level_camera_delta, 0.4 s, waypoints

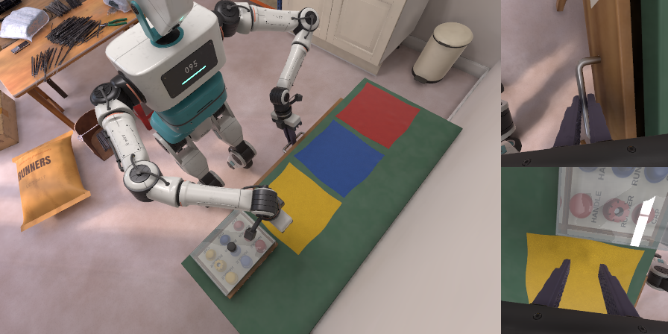R 1 851 233, 11 99 11, -72 0 70, 50. L 92 1009 630, 22 95 -21, 69 -30 -66, 12. Base. Camera 1702, -9 89 45, 100 10 0

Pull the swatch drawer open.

R500500500 L488500512503501501496 B500500500
